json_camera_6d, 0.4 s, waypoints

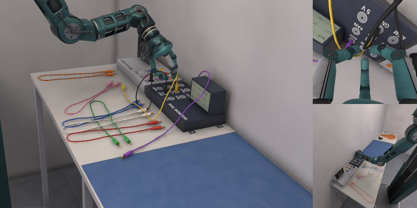R 54 -110 1481, 40 80 44, -41 -27 87, 23, tips 0 -20 152, 17 10 152, -17 10 152. Base. Camera 677, 6 -89 -45
{"arm": {"position": [0.054, -0.110, 1.481], "rotation": [-0.817, 0.533, -0.222, -0.411, -0.268, 0.871], "gripper": 0.023, "thumb": [0.000, -0.020, 0.152], "index": [0.017, 0.010, 0.152], "middle": [-0.017, 0.010, 0.152]}, "base": [0.000, 0.000, 0.000]}

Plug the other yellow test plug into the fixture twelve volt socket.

{"arm": {"position": [-0.018, -0.140, 1.471], "rotation": [-0.860, 0.425, 0.284, -0.145, -0.735, 0.662], "gripper": 0.017, "thumb": [0.000, -0.015, 0.152], "index": [0.013, 0.008, 0.152], "middle": [-0.013, 0.008, 0.152]}, "base": [0.000, 0.000, 0.000]}
